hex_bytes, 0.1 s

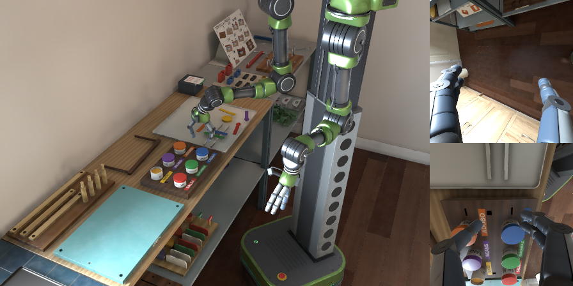R -63 1199 1824, 3 100 -2, 94 -4 -34, 65, tips 0 -41 145, 12 41 146, -12 41 147. L 229 1139 1259, -35 83 -43, 43 55 72, 126, tips 0 75 145, 12 -74 147, -12 -74 147. Base. Camera 1305, 0 56 83, 100 0 0

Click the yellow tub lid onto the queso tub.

9247538107FE7ED95D7B3800800800800800800800800800800800800800800800000800800800800800800800800800800800800
